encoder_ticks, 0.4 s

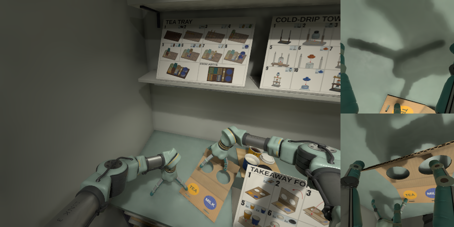R joints 70 50 -92 80 -113 68 20, 555 -324 100, 14 18 -97, -98 17 -11, 142, tips 0 -85 145, 74 40 146, -71 41 146. L joints 65 -7 -104 51 -133 83 45, 514 -52 6, 6 8 -99, 100 4 6, 142, tips 0 109 127, 96 -55 129, -96 -56 128. Torso joints 473. Base. Camera 113 -14 750, 83 -11 -54, -13 -99 0
2845,2617,999,2955,758,2827,2271,142,0,-85,145,74,40,146,-71,41,146,2785,1970,867,2631,531,2987,2557,142,0,109,127,96,-55,129,-96,-56,128,473,0,0,2048

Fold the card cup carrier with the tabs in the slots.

2922,2612,965,3076,711,2938,2482,131,0,-74,150,71,41,146,-71,41,146,2775,1938,839,2586,507,3001,2575,142,0,109,128,96,-55,128,-90,-45,135,473,0,0,2048
